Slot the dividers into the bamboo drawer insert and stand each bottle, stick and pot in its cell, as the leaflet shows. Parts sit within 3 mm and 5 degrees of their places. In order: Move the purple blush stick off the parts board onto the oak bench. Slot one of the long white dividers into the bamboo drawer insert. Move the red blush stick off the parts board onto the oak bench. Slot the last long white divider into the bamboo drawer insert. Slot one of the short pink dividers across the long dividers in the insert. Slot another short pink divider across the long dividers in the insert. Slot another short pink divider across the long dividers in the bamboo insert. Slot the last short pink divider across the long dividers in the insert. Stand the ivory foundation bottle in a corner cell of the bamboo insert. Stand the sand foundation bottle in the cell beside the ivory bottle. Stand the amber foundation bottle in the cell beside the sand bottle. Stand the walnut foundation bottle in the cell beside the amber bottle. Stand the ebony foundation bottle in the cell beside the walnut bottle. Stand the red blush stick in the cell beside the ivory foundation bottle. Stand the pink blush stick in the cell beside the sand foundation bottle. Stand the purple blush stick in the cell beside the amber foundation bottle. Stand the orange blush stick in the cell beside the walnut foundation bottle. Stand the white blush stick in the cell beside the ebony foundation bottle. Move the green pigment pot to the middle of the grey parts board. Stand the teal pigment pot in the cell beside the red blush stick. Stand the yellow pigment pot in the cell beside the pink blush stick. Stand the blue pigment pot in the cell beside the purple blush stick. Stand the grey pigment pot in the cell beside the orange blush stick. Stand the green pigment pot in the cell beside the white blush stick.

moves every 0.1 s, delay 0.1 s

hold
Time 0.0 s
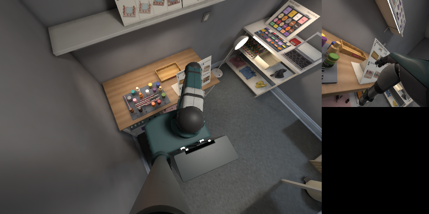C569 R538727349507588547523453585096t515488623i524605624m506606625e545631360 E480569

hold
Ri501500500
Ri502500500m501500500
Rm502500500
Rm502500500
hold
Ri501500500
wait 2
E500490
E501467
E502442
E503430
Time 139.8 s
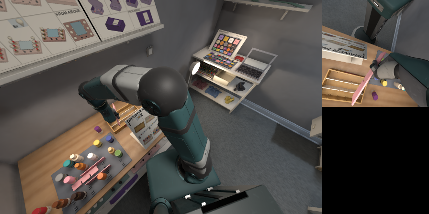C553 R427634337479580556528560425000t540573597i520542617m506540564e499539289 E486553

hold
hold
E509501
E533503
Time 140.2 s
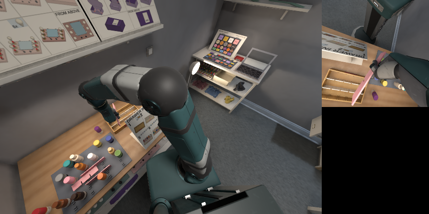C553 R428634337479580556527560425000t540573597i520542617m506540564e499539289 E486553

E566507
E599510
E621513
E629514
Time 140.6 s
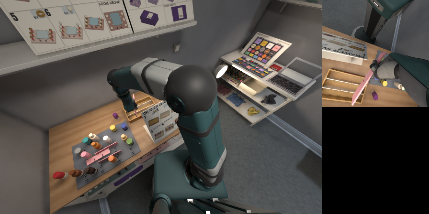C554 R461633353497580560505560420000t540573597i520542617m506540564e515538287 E503555

E621513
E597511
E563507
hold
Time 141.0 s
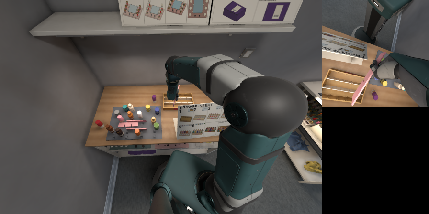C558 R523632357526580554466560428000t540573597i520542617m506540564e539537273 E531558

hold
hold
hold
hold
hold
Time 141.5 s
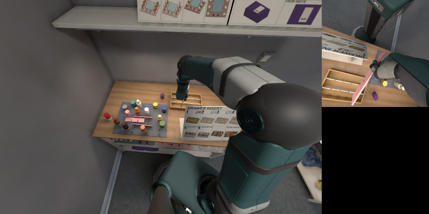C558 R532632355530580552461560430000t540573597i520542617m506540564e542537270 E535558

R500508506500499500500
R500518513500497500500
R500529521499496500500
R500535527499495500500
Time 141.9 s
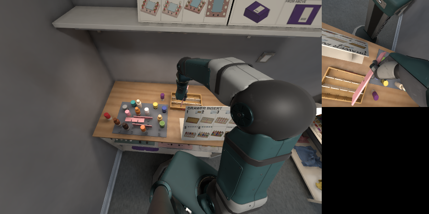C558 R532637359528580553463560429000t540573597i520542617m506540564e542539273 E535558

R500539529500494500500
R501540529500493500500
R501540530500493500500
R500540530500494500500
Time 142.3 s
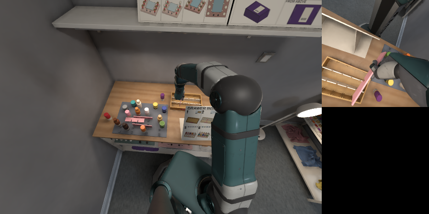C558 R532654371523581554470559425000t540573597i520542617m506540564e540550288 E535558

R500540530500494500500
R500539529500493500500
R500539530500493500500
R500539530500494500500
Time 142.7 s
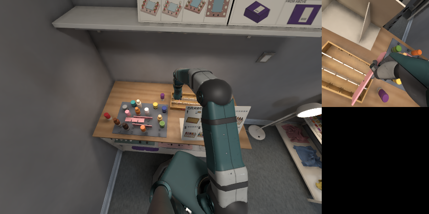C558 R532672385518582555477558422000t540573597i520542617m506540564e538566302 E535558

R500539528500494500500
R500537525501494500500
R500529515
R500519505501499500500
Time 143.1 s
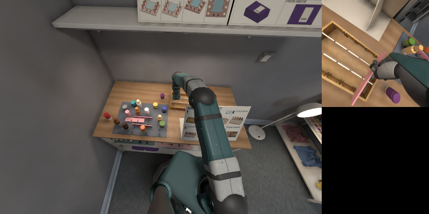C558 R532688396513582556483557420000t540573597i520542617m506540564e538586312 E535558

R500510500
R501505500
hold
R500500500
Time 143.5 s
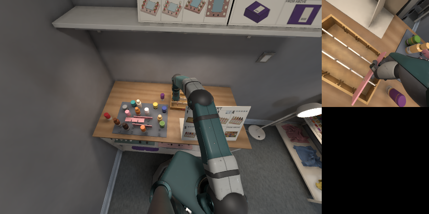C558 R532693397513582556483558420000t540573597i520542617m506540564e538591314 E535558

hold
hold
R500503499501500500500
R499506497
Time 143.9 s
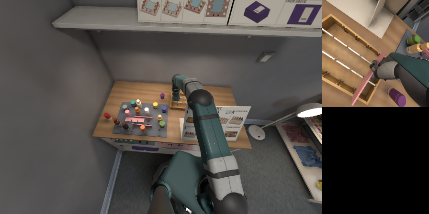C558 R532693396513581557483558420000t540573597i520542617m506540564e538591314 E535558

R499507497
R500507499
R500505502
R500503503
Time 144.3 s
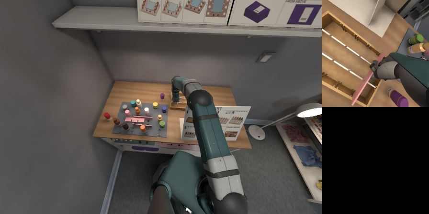C558 R531696396513581557483558421000t540573597i520542617m506540564e538592314 E535558

R500504501
R501506499
R501506499
R500504500
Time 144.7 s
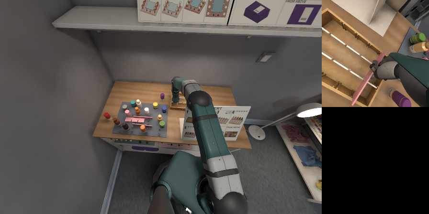C558 R531698396513581557483558421000t540573597i520542617m506540564e538594314 E535558

hold
hold
hold
R500500499502500500500
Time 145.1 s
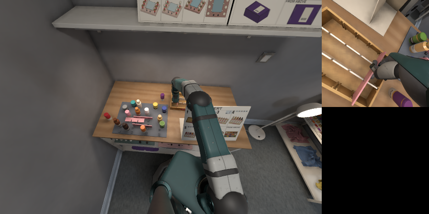C558 R531699396513581557483558421000t540573597i520542617m506540564e538594315 E535558

R501501499504500501500
R501503499504500501500
R500504499
R500503500501500500500
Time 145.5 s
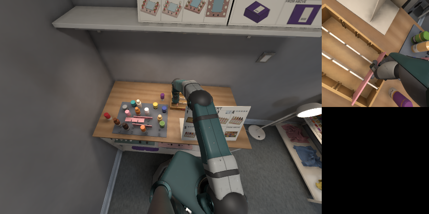C558 R532700396512579561483562423000t540573597i520542617m506540564e538592314 E535558

hold
hold
Rt501498501
hold
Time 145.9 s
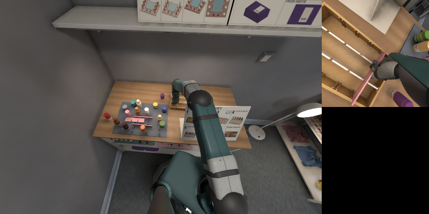C558 R532700396512578561483562424000t540573597i520542617m506540564e538592314 E535558

hold
Rt501499501
hold
Rt501499500
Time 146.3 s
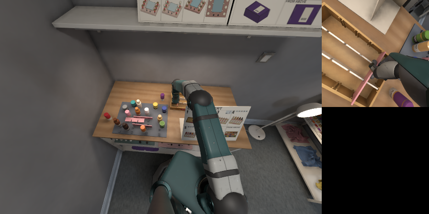C558 R532700396512578561483562424000t542572597i520542617m506540564e538592314 E535558

Rt501499500
hold
Rt501499500
Rt501499500
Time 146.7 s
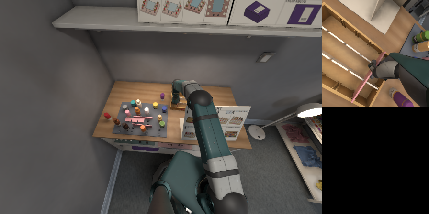C558 R532700396512578561483562424000t543571597i520542617m506540564e538592314 E535558

Rt501499500
Rt501500500
Rt501500500
Rt501500500
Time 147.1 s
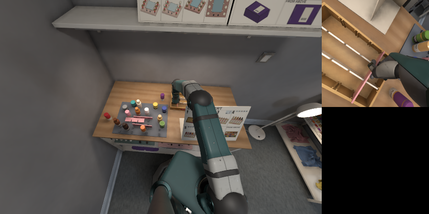C558 R532700396512578561483562424000t545570597i520542617m506540564e538592314 E535558

Rt501500500
Rt501500500
hold
Rt501500499
Rt501500499
Rt501500499
Rt501500500
Rt501500500
Rt501500500
Rt501500499
hold
Rt501500499
R500498500t505501498
R499490500
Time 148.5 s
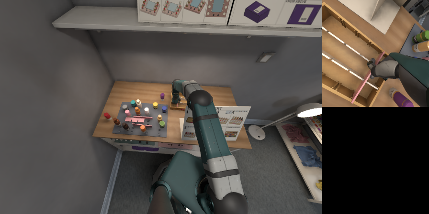C558 R532700396512578561483562424000t549570595i520542617m506540564e538592314 E535558

R498481500
R499477500
R500480499
R500487500
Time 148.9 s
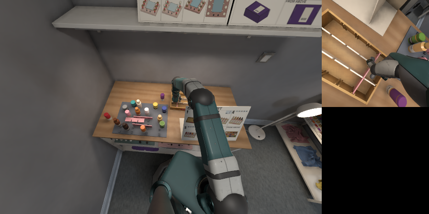C558 R531694396512578561483562424000t553571594i520542617m506540564e538588313 E535558

R500494500
hold
R500499500
hold
